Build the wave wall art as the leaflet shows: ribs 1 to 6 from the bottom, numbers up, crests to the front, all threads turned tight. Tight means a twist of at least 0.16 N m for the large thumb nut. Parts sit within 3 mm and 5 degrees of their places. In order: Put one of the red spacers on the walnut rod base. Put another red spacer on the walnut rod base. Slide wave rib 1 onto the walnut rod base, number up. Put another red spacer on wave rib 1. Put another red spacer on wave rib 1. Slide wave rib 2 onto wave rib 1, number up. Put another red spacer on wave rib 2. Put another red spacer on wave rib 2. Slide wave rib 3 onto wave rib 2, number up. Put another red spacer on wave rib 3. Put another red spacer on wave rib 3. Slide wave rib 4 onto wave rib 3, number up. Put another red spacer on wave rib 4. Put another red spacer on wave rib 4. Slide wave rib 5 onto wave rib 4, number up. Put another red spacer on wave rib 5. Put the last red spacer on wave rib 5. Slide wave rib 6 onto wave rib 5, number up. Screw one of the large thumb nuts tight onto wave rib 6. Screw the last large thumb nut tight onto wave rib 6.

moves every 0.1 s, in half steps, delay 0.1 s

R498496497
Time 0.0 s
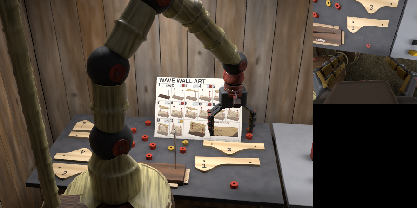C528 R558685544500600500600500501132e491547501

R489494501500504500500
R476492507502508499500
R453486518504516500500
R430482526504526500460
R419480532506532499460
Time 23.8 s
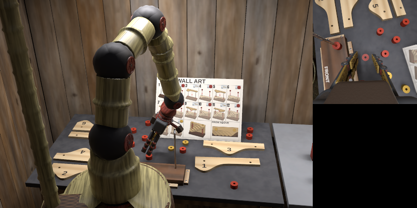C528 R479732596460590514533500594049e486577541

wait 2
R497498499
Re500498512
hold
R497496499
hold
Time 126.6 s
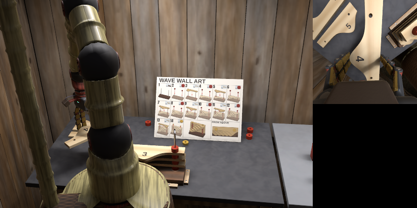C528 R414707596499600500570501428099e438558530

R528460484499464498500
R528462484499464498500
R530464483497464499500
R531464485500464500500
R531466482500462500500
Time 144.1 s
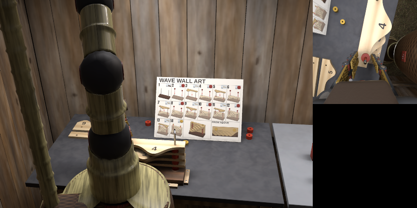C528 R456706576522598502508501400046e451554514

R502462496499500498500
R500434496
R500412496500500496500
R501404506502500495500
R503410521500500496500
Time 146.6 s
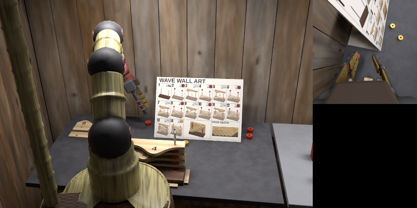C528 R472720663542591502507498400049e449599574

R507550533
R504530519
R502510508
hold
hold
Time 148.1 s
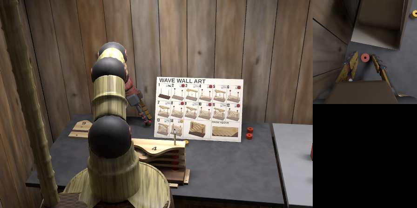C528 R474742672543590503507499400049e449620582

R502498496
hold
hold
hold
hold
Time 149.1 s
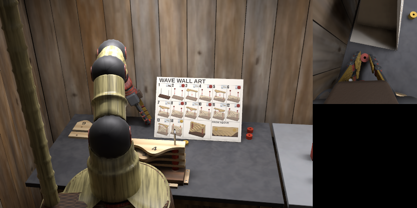C528 R474738669543590503508500400027e449614580

R502412430
R507416427
R509422423498502501500
R515426420498508501500
R519428416497512499500
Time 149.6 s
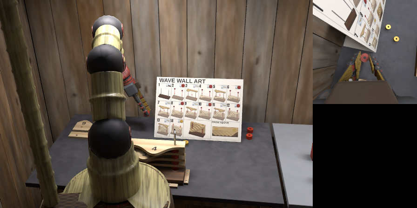C528 R474716651542591505508501400027e450588565

R522432414497514499500
R526436412497516499500
R529440410496518500500
R533444408497520499500
R536450406498520501500
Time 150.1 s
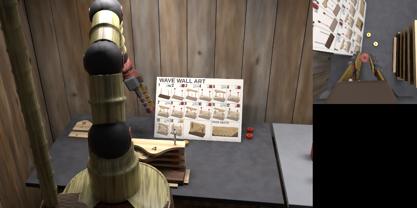C528 R479699628542591499495501400027e453569547

R538454405498520501500
R540456404497522499500
R541462403497522499500
R543468402497520499500
R546472403497518499500
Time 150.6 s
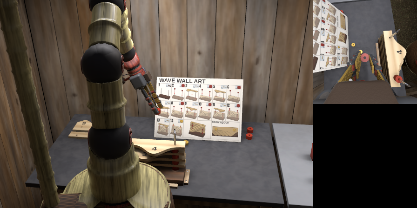C528 R489688603541591491477501403027e458557529

R548478402498516501500
R548482402498516501500
R543488406497514499500
R538492417497512499500
R528496440
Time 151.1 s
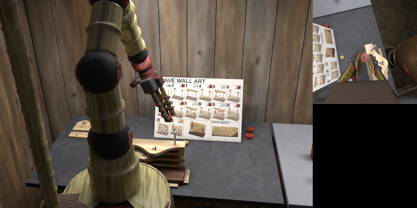C528 R500683577539591485464501407027e461550511

R518496462
R508498482
hold
hold
hold
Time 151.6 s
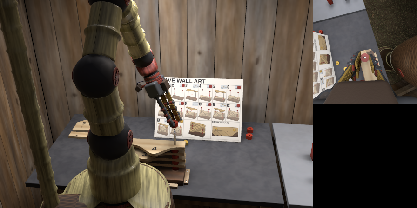C528 R505683568539591483461500408027e462548505

R501496497
hold
hold
R499496498
hold
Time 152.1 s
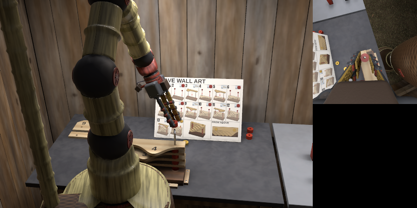C528 R505683568539591483461500408027e462548505

hold
R501498497
hold
R501502497
R502508496503500501500
R502512496
R502514495
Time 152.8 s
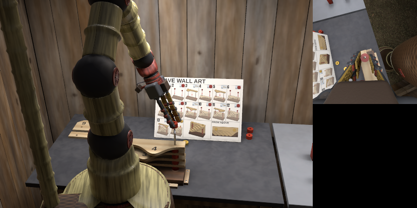C528 R505684568538591484461500408027e462549505

R501514497
R501514497
R501522497
R499536498501500502500
R499548498
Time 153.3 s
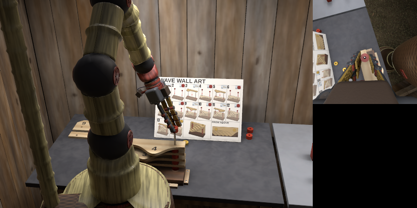C528 R505690568539591484461501408027e462550508

R499560498
R499560498
R499546498
R500526496502500499519
R501508497
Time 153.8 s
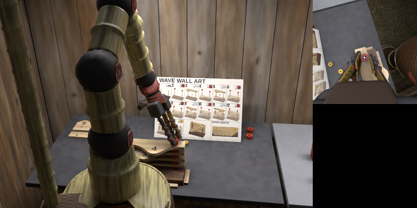C528 R505704568538591484461500408027e465557518

hold
hold
hold
hold
hold
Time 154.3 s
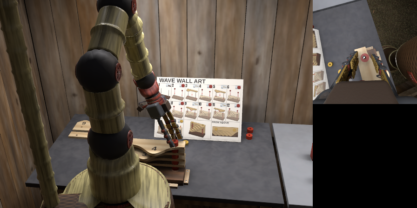C528 R505705568538591484461501408046e465558518

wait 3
R497492499
R489486504
R467472519
R442460535
R424458548
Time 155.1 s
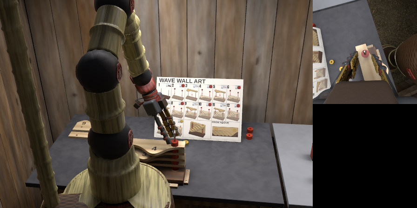C528 R500701571538591485461501408046e463556518

R414466551
R412480555
R412494559499500503540
R415512560501498506540
R418528563504496511540
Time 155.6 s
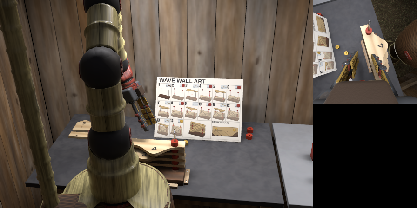C528 R477696586538591485461501408046e455557523

R423542560506494515540
R430552558507492517540
R434560558506490519540
R437562559507490521540
R437564559507490521540
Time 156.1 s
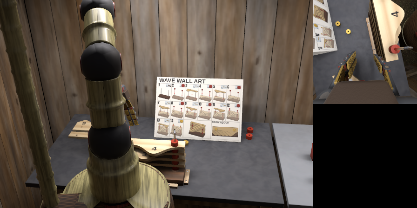C528 R455711605525596491468500405070e447567540

R437564559507488521539
R438562561507488521500
R436558562507490521500
R435554564507492521500
R434550565506492519500
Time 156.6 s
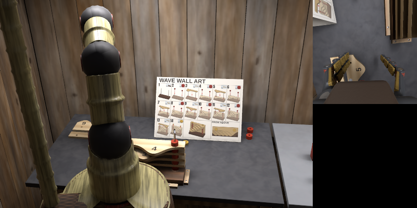C528 R439726620510599497477499403108e444578551

R436542562506492515500
R442534556504494511500
R456520541
R474510524503500505500
R490502510
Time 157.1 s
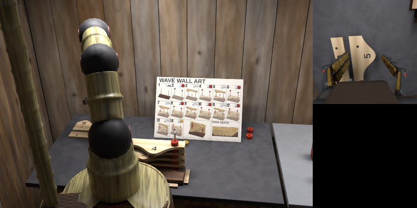C528 R424736635501600499482499402109e439591562

hold
hold
R502496499
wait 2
R502498499
R502496499
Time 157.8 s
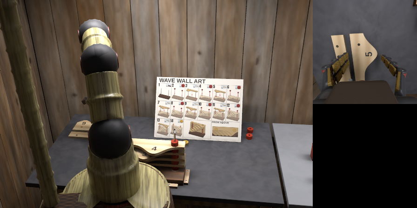C528 R423736636500600500482500402109e438592563

R502496499
hold
hold
R502514499
R502530499
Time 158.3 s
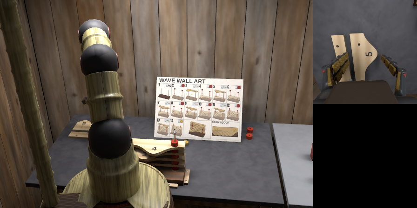C528 R423736636500600500482500402109e438592563

R501538497
R502532499500500500477
R502522496
R502512496
R501502497
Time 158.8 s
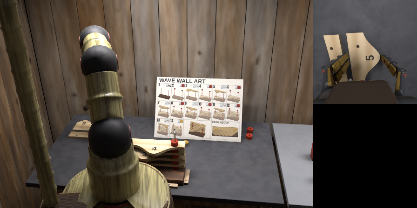C528 R423746636500600500482500402108e438598566

hold
hold
hold
hold
R503490498
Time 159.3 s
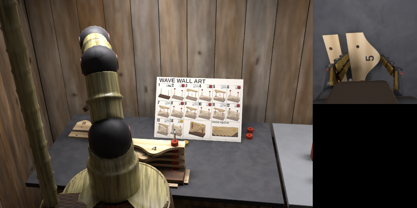C528 R423746636500600500482500402099e438599566

R508480493
R521454484
R536432470
R546418460
R551418453
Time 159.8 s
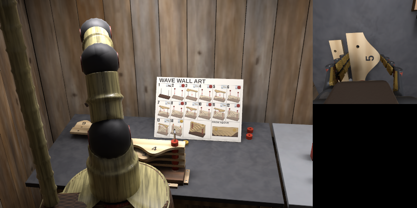C528 R428736632500600501482501402099e440591562

R554420453
R556422452
R558426449
R560426448
R561428445
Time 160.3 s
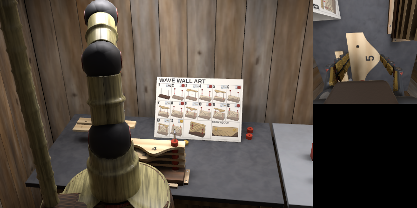C528 R443716619500600501482501402099e449572547

R562430444
R563436441
R563438441499498498500
R564440438
R566444435497500499500
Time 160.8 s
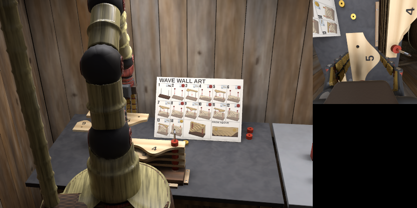C528 R459699604500600501482501402099e456558528

R567450432
R569454431
R571460430
R571468427
R570478426
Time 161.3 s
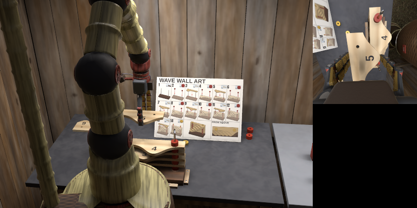C528 R479686583500600501482501402099e462548506

R569486424
R564494427
R556500436
R541504454
R524504470
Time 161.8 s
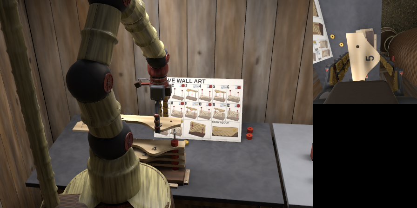C528 R494686566500600501482501402099e463546495

R511500487
hold
R501496497
hold
hold
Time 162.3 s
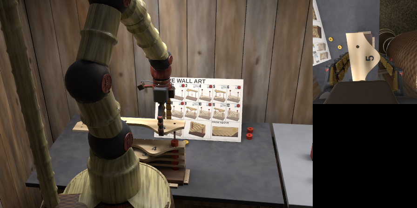C528 R495686564501600500482500402099e463546495

hold
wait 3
R500500496501498502500
R499504498
R499508498
R499508498
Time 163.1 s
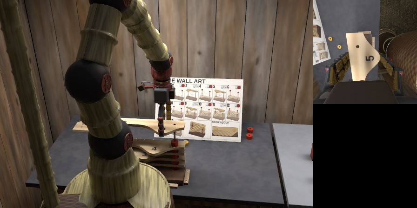C528 R495687564500600500483500401099e464546495

R499506498
R499506498
R501506497
R501506497
R501506497
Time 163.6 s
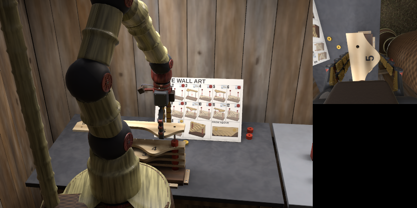C528 R495690564500600500483500401099e464547497

R499506498
R499506498
hold
hold
hold
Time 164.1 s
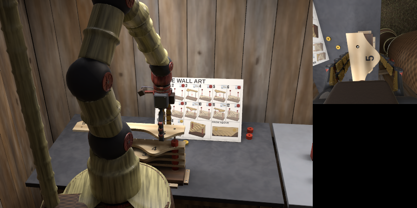C528 R495692564500600500483500401099e465548498

R501510497
R502526499
R499538498
R499540498
R501534497
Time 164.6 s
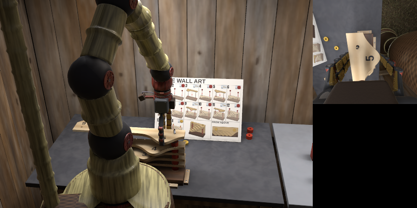C528 R495699564500600500483500401099e467550502

R501524497502500499517
R499510498
R499500498
hold
hold
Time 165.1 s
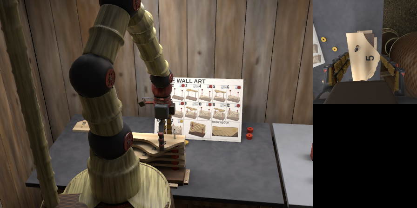C528 R495704564501600500483500401111e469552506

hold
hold
hold
R502490499
R505482502
R522462510
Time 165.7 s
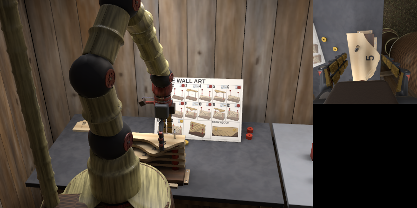C528 R496703565500600500483500401116e468552506

R541446520500500500460
R566446527498500501460
R584456530498500501460
R595470529
R599482529502500499460
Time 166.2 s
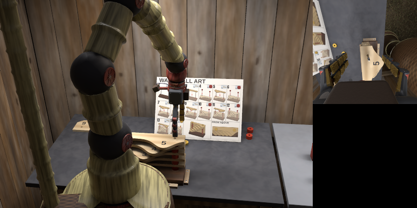C528 R514691572499600500483500401108e474550507

R598492527501502497460
R597502525501502497460
R595510526501500497460
R596516528501500497467
R593524530
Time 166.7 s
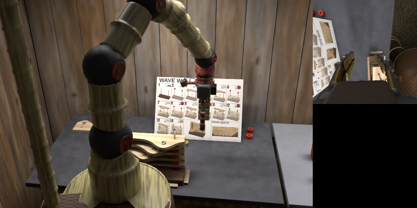C528 R539692579499600500482500402068e486555515

R591530531501502497500
R589532535
R587536536
R583540538
R578542541
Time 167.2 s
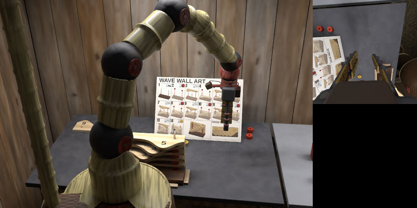C528 R566702589499600500481500402048e507571529

R574546545501502497500
R573548548
R569550553
R563552558
R556552562
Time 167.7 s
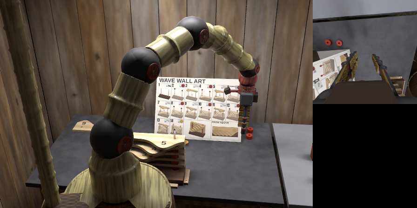C528 R585714601499600499480499402048e519587539

R550552568
R542552575503502498500
R533552578
R523546577
R513538571
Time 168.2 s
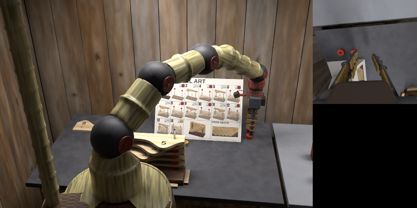C528 R598730623498600499479499402048e531620554

R502524552502500496500
R496512530
R495500512
hold
hold
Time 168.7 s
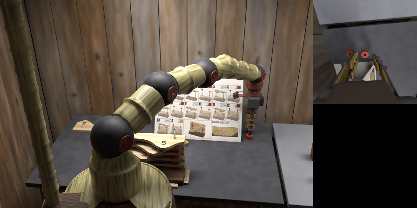C528 R599734631500600500479500402048e531630558

hold
hold
hold
R495494498
hold
hold
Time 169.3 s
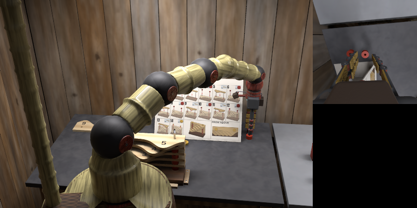C528 R599734631500600500479500402048e530630558

hold
R495512496
R495528496
R495538496
R498530497500500500468
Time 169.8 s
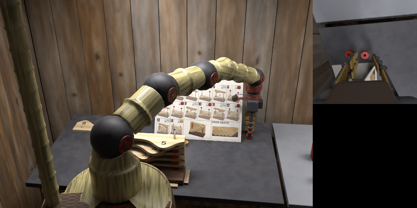C528 R599740631500600500479500402048e531634558

R497522495
R498512497
hold
hold
hold
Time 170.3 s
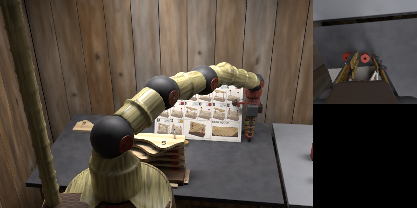C528 R599744631499600500479500402040e531637559

hold
hold
hold
hold
hold
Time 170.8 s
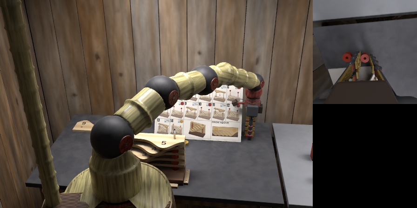C528 R599744631499600500479500402027e531637559

R495494496
hold
R497494495
hold
hold
R497486495
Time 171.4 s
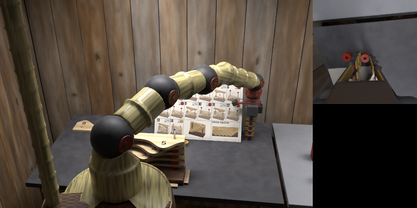C528 R599744631500600500479500402027e531637559

R498470492
R498440480
R495418466
R487402457
R474404450500498500500
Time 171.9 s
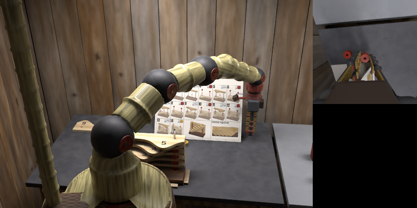C528 R599733627500600501479501402027e530624556

R463408447
R453416446498498501500
R443422445497498502500
R436428444497496502500
R432434444
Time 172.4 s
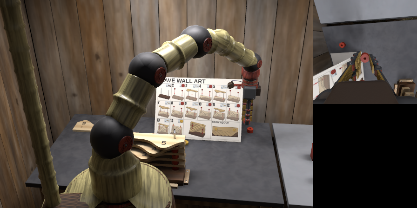C528 R589711613501600501481501402027e522594546

R424440444498496504500
R420446444
R417452446498498501500
R415456447498498501500
R410460447
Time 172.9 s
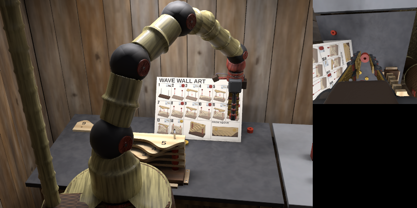C528 R569696599501600501484501401027e507571533

R409464448498496504500
R409468448
R407472449
R404476449498498501500
R404480449
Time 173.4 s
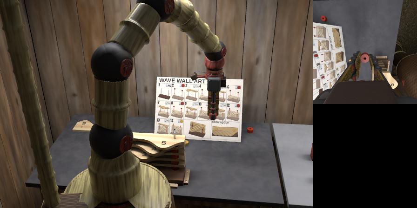C528 R545688586500600501486501401027e490557520

R403482451e443474452
R403484451e445478451
R403488451e448480453
R409490457e455482457
R420496460e463488463
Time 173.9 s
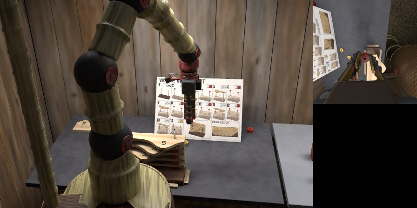C528 R519684573501600501487501401027e474549505

R442498471e476492474
R464498481e488496486
R483498491e495498496
Re501502502
hold
